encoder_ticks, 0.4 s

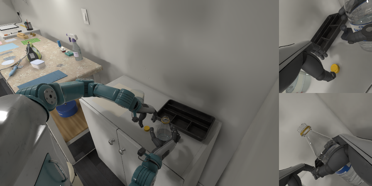R joints 46 -13 -58 61 -157 2 -90, 522 281 111, -6 100 0, 100 6 0, 75, tips 15 2 124, 21 93 126, 4 92 125. L joints 23 62 -19 127 30 -89 69, 464 377 51, 0 0 -100, -87 -50 0, 56, tips 15 -12 124, 21 -82 125, 4 -83 125. Torso joints 240. Camera 426 -170 655, 0 80 -60, 100 -3 -3
2576,1896,1388,2746,265,2069,1023,75,15,2,124,21,93,126,4,92,125,2314,2759,1826,3495,2393,1032,2831,56,15,-12,124,21,-82,125,4,-83,125,240

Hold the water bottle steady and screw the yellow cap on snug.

2586,1901,1377,2742,274,2064,1030,61,15,10,124,21,86,126,4,84,125,2288,2756,1821,3487,2371,1057,2839,46,15,-17,124,21,-77,125,4,-78,125,240
